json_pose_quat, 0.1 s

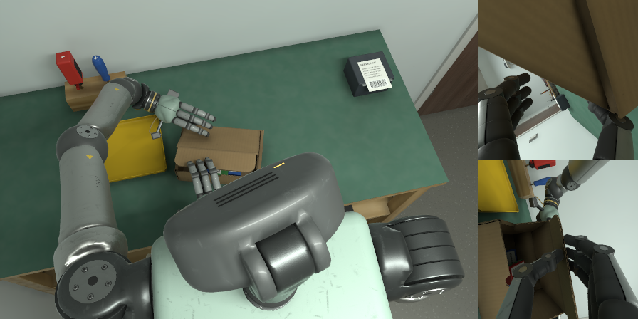R 422 96 999, 98 18 2, 0 -11 99, 0, tips 0 0 140, 23 16 146, 0 14 146, -23 14 146. L 585 73 929, -36 -85 -38, 52 15 -84, 87, tips 0 53 145, 23 -52 146, 0 -52 146, -23 -51 147. Base. Camera -19 50 2004, 41 -5 -91, -13 -99 0
{"right": {"position": [0.422, 0.096, 0.999], "rotation": [0.428, 0.478, 0.510, 0.573], "gripper": 0.000, "thumb": [0.000, 0.000, 0.140], "index": [0.023, 0.016, 0.146], "middle": [0.000, 0.014, 0.146], "ring": [-0.023, 0.014, 0.146]}, "left": {"position": [0.585, 0.073, 0.929], "rotation": [0.010, 0.335, 0.759, -0.558], "gripper": 0.087, "thumb": [0.000, 0.053, 0.145], "index": [0.023, -0.052, 0.146], "middle": [0.000, -0.052, 0.146], "ring": [-0.023, -0.051, 0.147]}, "base": [0.000, 0.000, 0.000]}

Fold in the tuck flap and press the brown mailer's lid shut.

{"right": {"position": [0.423, 0.096, 0.991], "rotation": [0.451, 0.460, 0.518, 0.563], "thumb": [0.000, 0.010, 0.135], "index": [0.023, 0.011, 0.144], "middle": [0.000, 0.004, 0.142], "ring": [-0.023, 0.003, 0.141]}, "left": {"position": [0.586, 0.072, 0.929], "rotation": [0.010, 0.335, 0.760, -0.558], "middle": [0.000, -0.052, 0.147], "ring": [-0.023, -0.052, 0.147]}}
